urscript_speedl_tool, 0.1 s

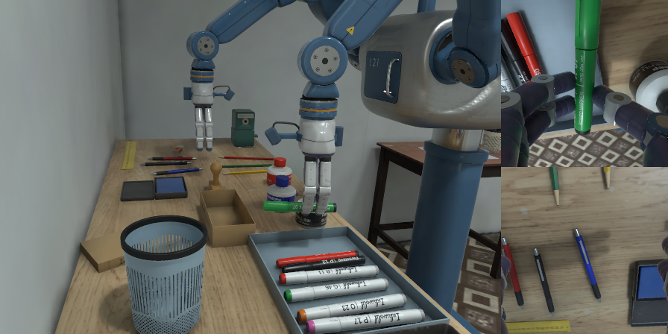R -121 235 992, -1 100 1, 22 1 -98, 126, tips 0 -75 146, 12 74 147, -12 74 147. L 115 249 606, 2 100 -2, 2 2 100, 11, tips 0 14 145, 12 -14 146, -12 -14 146. Camera 330, 1 30 95, 100 -4 0

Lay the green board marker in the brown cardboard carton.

speedl(in_tool([0.000, 0.000, 0.000, 0.00, 0.00, 0.00]), a=5) # right
rq_move(0) # right
set_thumb([0.000, 0.000, 0.000]) # right
set_index([0.000, 0.000, 0.000]) # right
set_middle([0.000, 0.000, 0.000]) # right
speedl(in_tool([0.082, 0.021, -0.046, 0.06, 0.05, 0.67]), a=5) # left
rq_move(255) # left
set_thumb([0.000, 0.000, 0.000]) # left
set_index([0.000, 0.000, 0.000]) # left
set_middle([0.000, 0.000, 0.000]) # left
